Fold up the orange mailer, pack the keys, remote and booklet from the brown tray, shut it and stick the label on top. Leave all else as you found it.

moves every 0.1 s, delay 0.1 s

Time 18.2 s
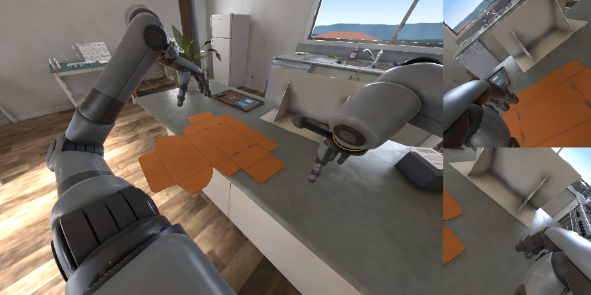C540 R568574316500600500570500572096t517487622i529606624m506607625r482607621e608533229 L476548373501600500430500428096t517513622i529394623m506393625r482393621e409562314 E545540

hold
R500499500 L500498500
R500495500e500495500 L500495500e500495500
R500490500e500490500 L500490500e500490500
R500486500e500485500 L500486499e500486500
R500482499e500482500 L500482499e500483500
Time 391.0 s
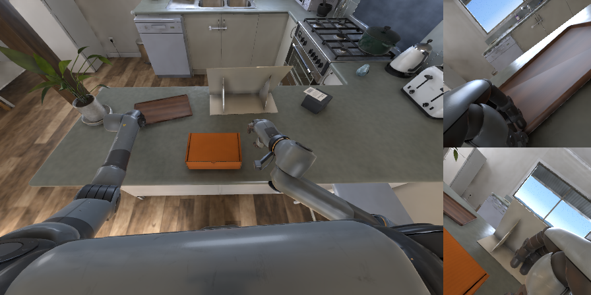C557 R531612333489591541475458587035t516521623i526572625m506573624r485573621e611594236 L387656387497598520516521403003t517462623i524442624m506443624r487446621e416603269 E496557

Lt500501500 B536500500
Lt500504501i500497501m500497501r499494500 B538500499
B531500499
Lr499494500 B516500499
Lt500503501r500498500
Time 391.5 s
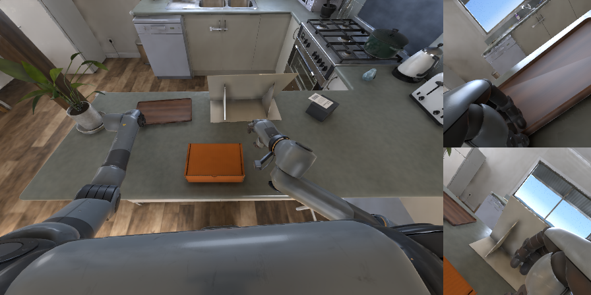C558 R531613332489591540475458588035t516521623i526572625m506573624r485573621e611594233 L387657386497598520516520403008t517465623i525441625m506441624r486442621e416602267 E496557

Lt500502501
hold
Lt500499500
L500503504
hold
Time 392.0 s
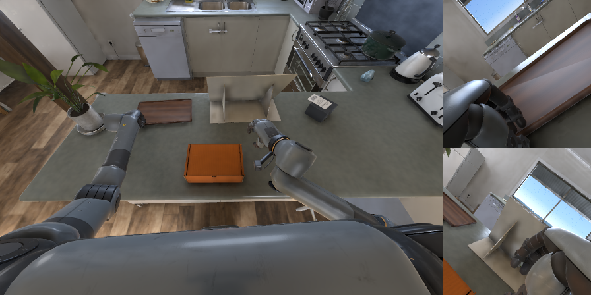C557 R531612333489591541475458587035t516521623i526572625m506573624r485573621e611594236 L387656387497598521516521403011t517468624i525440625m506440625r486440621e416603270 E496557

hold
hold
hold
Lt500501500i500499500m500499500r500499500
Lt500507500i501493500m500493500r499493500
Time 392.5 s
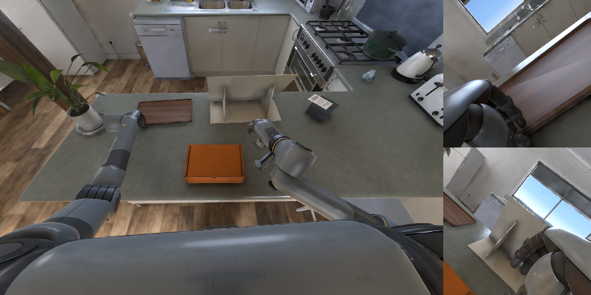C557 R531612333489591541475458587035t516521623i526572625m506573624r485573621e611594236 L387656387497598520516521403010t517466624i525440625m506440625r486440621e416603270 E496557

Lt500509500i501491500m500491500r499491500
Lt500509500
Lt500507500
Lt500505500
hold
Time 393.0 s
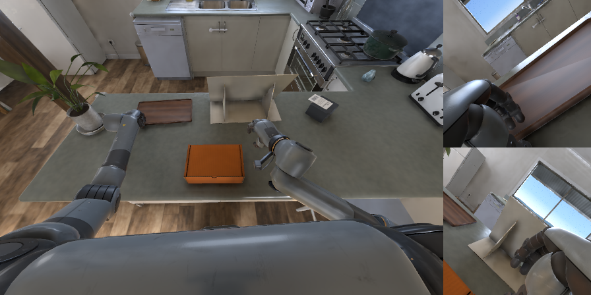C557 R531612333489591541475458587035t516521623i526572625m506573624r485573621e611594236 L387656387497598520516521403027t517475624i525431625m506431625r485431621e416603269 E496557

hold
Lt500502500
hold
L500500500
L500494500
L500485500t500501500
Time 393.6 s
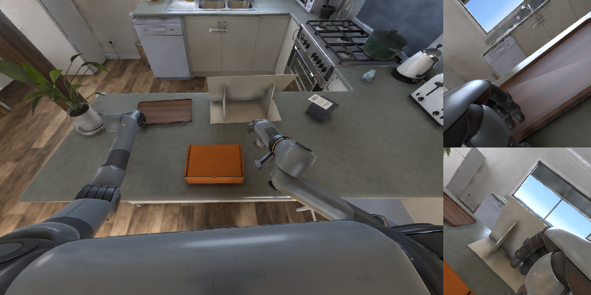C557 R531612333489591541475458587035t516521623i526572625m506573624r485573621e611594235 L387656387497598520516520403030t517477623i526431625m506431625r485431621e416603269 E496557

L500473499t500499500
L500464498t500498500
L504461490500504500500
L510464480499508500500
L515473467499513500500
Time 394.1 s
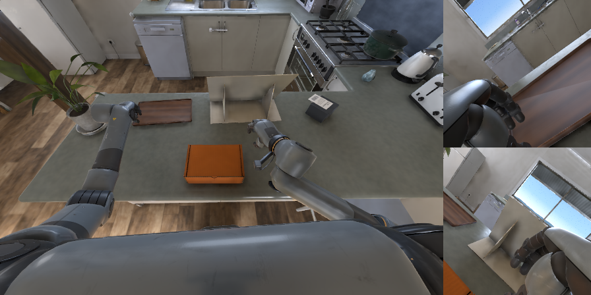C557 R531613333489591541475458587035t516521623i526572625m506573624r485573621e611594235 L388639384497598521512521403029t517476623i526431625m506431625r485431621e412603265 E496557

L520484458499517500500
L522490453499519500500
L522491452499520499500
L523491452498520499500
L522490453498520500500
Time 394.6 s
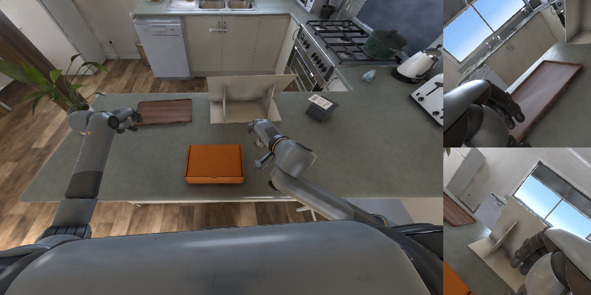C557 R531612333489591541475458587035t516521623i526572625m506573624r485573621e611594235 L399630361503598520481520404028t517476623i526431625m506431625r485431621e404606245 E496557

L522491453499520500500
L522491454499519499500e492495466
L522490453498519499500e494494468
L522490453498520499500e494492470
L522491453498520500500e495491471
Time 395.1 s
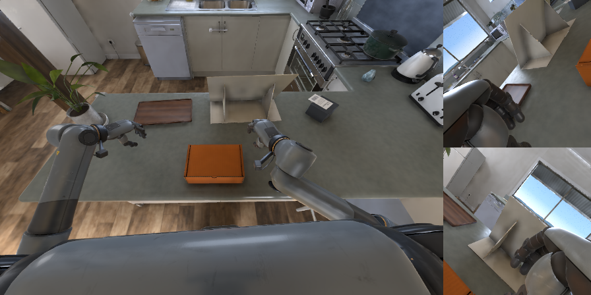C557 R531612333489591541475458587035t516521623i526572625m506573624r485573621e611594235 L412625335509598516448518417028t517476623i526431625m506431625r485431621e398603225 E496557

L521492456498518500500
L514494471499512499500
hold
hold
hold
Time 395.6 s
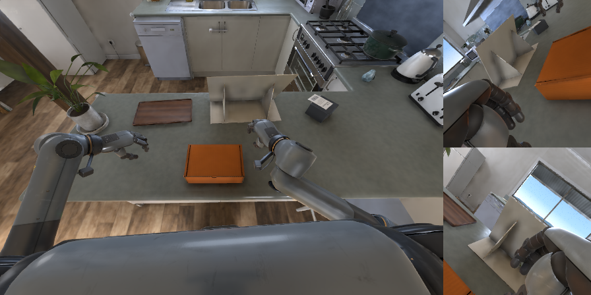C557 R531612333489591541475458587035t516521623i526572625m506573624r485573621e611594236 L419621320512598513431518429028t517476623i526431625m506431625r485431621e397600214 E496557

hold
hold
B500500503
B500500515
B500500534
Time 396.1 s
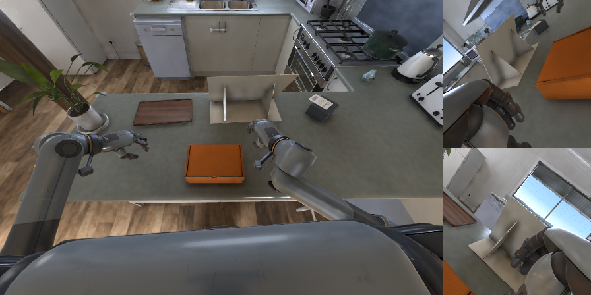C557 R531612333489591541475458587035t516521623i526572625m506573624r485573621e611594235 L419621320512598513431518429028t517476623i526431625m506431625r485431621e397600214 E496557

R498500501 L498501499 B500500551
B500500561
B500500564
B500500561
B500500551
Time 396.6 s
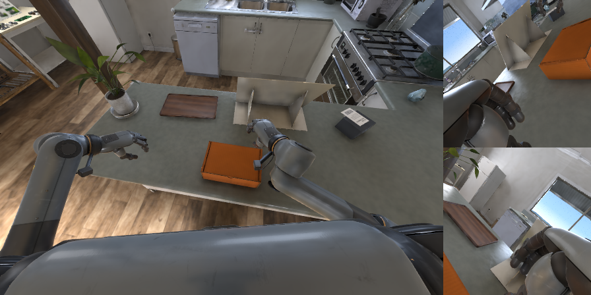C557 R531612333489591541475458587035t516521623i526572625m506573624r485573621e612594233 L419622320512598513431518429028t517476623i526431625m506431625r485431621e397600216 E496557

B500500537
B500500519
R501500500 L501499501
R502500499 L502499501
hold
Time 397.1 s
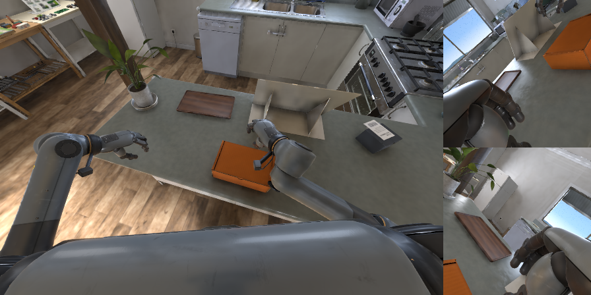C557 R531612333489591541475458587035t516521623i526572625m506573624r485573621e611594236 L419621320513598513432518429028t517476623i526431625m506431625r485431621e397600213 E496557

hold
hold
hold
E497499
E479491
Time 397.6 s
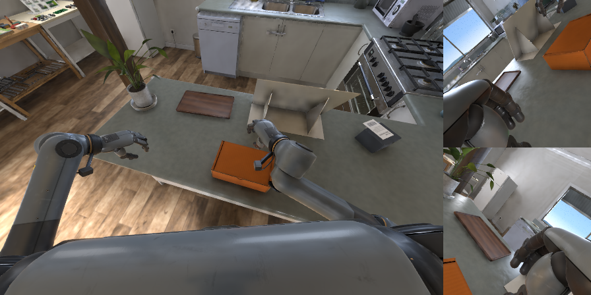C557 R531613333489591541475458587035t516521623i526572625m506573624r485573621e611594235 L419621320512598513432518429028t517476623i526431625m506431625r485431621e397600213 E496557

E449477
E417463
E397454
E396453
E415462
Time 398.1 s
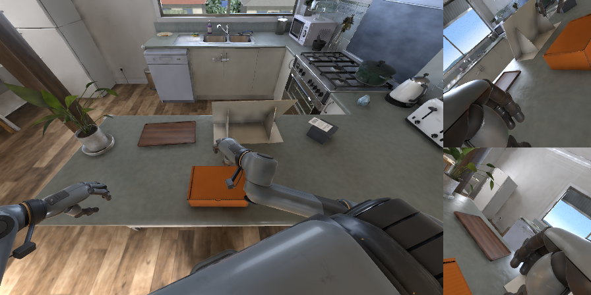C548 R493616335475591534447458573035t516521623i526572625m506573624r485573621e602597271 L392625284507598516460518410028t517476623i526431625m506431625r485431621e409604176 E476548

E447477
hold
hold
hold
hold
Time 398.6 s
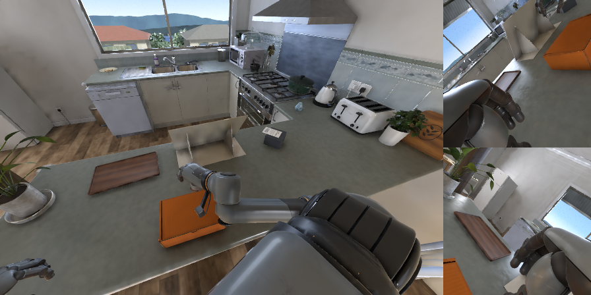C542 R467619328468591527431458558035t516521623i526572625m506573624r485573621e589600292 L382628255503598517483518403028t517476623i526431625m506431625r485431621e424606154 E462542

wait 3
Rt500496501i501506501m500502500r500498499
Rt500485502i501515502m500511502r501485492
Rt500474501i502526501m500523502r502471474
Rt501472498i502525499m500529500r502470456
Rt501480496i502516497m500523498r501482459
Ri501508497m500513498r500496472
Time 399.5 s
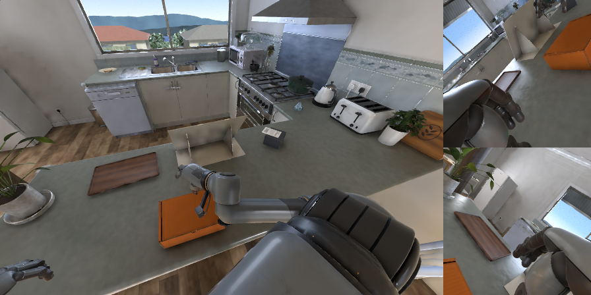C542 R467619328468591527431458558083t516497625i528598626m506594627r487544596e588600293 L382628255503598517483518403028t517476623i526431625m506431625r485431621e424606154 E462542

Rt500496499r500499490
Rr500501495
hold
hold
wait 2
R514499516503507500500t500505502i500497500m500494500 L512493512500507500500t500496501i500504500m500504500r500504500
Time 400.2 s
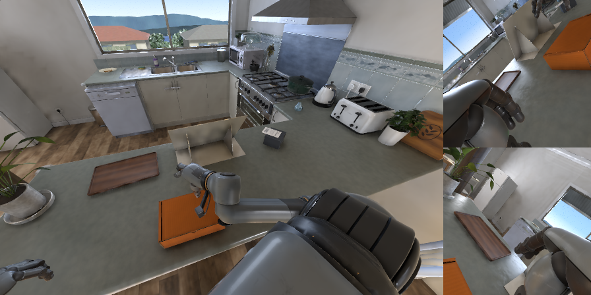C542 R467619328468591527431458558096t517487622i529601625m506607625r487540567e588600293 L382628255503598517483518403028t517476623i526431625m506431625r485431621e424606154 E462542

R528497531505513501500t500511502i499491500m500489500 L525486524500515500500t501491499i499507499m500503499
R533497537506515501500i499491499m500488500 L530484528500517500500t500499500i500503500m500502500r500501500
R533498539507516500500t500512500m500488500e509498485 L530484528500517500500t500493498i500505499m500503499r500501500
R532498539507516500500t500508500i499494499m500488500e506500488 L529484528500517500500t499501500i500499500m500501500
R532497538506516500500i499490500m500488500e503503488 L528484528500517500500
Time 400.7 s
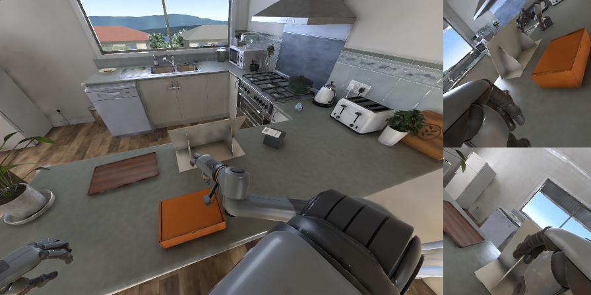C542 R480617344474587541445452568078t517498625i528591625m506594625r487540567e593599285 L393621266507598516461518410019t517471623i525436625m506434624r486433621e414605162 E462542

R532497537506516500500t500504499i499487500m500488500e500505489 L528484527500517500500t500503501
R532497537507516500500t500509500i499489500m500488500e498505491 L529484527500517500500
R532497538507516500500t500511500m500493500e496507494 L529484528500517499500
R532497538507515501500t500510500i500495500m500495500e494508497 L529484528500517499500
R531498538507515501500t500509500i500496500m500497500e493508500 L528484528500517500500
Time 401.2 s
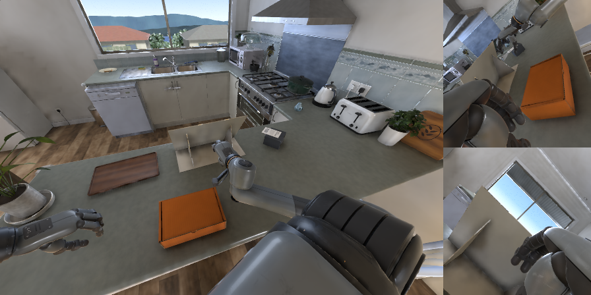C542 R499616365489582557467443575049t517510624i526576625m506576625r487540567e593601281 L410612282512599513433517427020t517472624i525435625m506435624r486434621e402603181 E462542

R531498538507516500500t500502500r500500499e491508503 L528484528500517500500
R531497538507516500500t501515497i499490498m500490497r500500497e489508505 L528484528501517500500
R531497537506515500500t500503500i500499500m500499500r500500499e488508508 L526485526501515500500
R532497537506516500500t500509498i500497499m500496499e487508510 L517490516500510500500
R531497538507516500500t499497501i500505501m500504502r500500502e486507513
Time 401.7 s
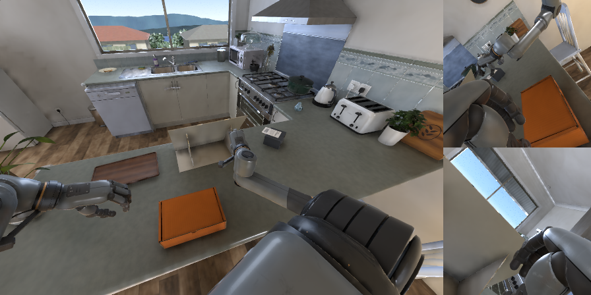C542 R517614386506574567489434574027t518524623i525568624m506568623r487540565e589605282 L425604297515599508414517452020t517472624i525435625m506435624r486434621e397599205 E462542

R530496537507515500500m500503501r500500501e485506515
R530496537507515501500e484505517
R531496538507516501500e483503520
R532497539506516500500e482501522
R532498539506515500500e481500524
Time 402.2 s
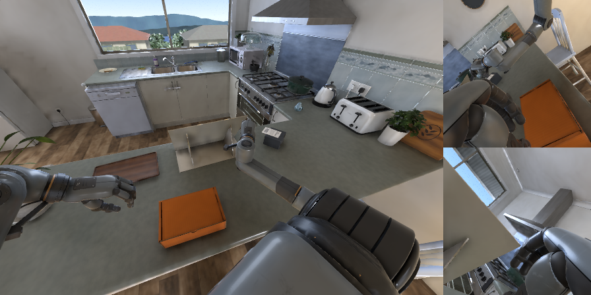C542 R535612408526566571511425566034t517522624i526573625m506572625r487540567e580608292 L427603298515599508412517455020t517472624i525435625m506435624r486434621e397599208 E462542

R532497539507515500500e480497526
R531496538507516500500e478494529
R531496539507516500500
R531497539506515501500
R529497537506514501500
